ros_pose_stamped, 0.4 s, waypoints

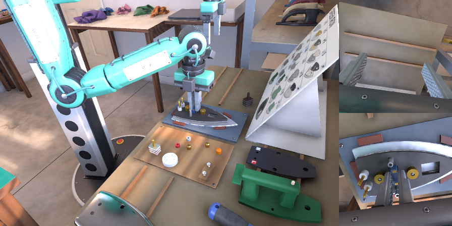R 465 -202 845, -1 -2 -100, 94 -35 0, 9. L 515 44 987, -1 0 -100, 33 94 0, 91. Base. Camera 528 -794 1254, -20 79 -58, 98 17 -11
right_pose: {position: {x: 0.4653, y: -0.2020, z: 0.8451}, orientation: {x: 0.821, y: 0.571, z: -0.008, w: 0.006}}
right_gripper: {position: 0.0093}
left_pose: {position: {x: 0.5151, y: 0.0442, z: 0.9872}, orientation: {x: -0.166, y: -0.986, z: 0.000, w: 0.005}}
left_gripper: {position: 0.0912}
base: {forward: 0.0000, left: 0.0000, turn_left: 0.000}

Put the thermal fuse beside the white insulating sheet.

right_pose: {position: {x: 0.4652, y: -0.2038, z: 0.8471}, orientation: {x: 0.820, y: 0.570, z: -0.036, w: 0.027}}
right_gripper: {position: 0.0081}
left_pose: {position: {x: 0.5155, y: 0.0441, z: 0.9870}, orientation: {x: -0.166, y: -0.986, z: -0.001, w: 0.005}}
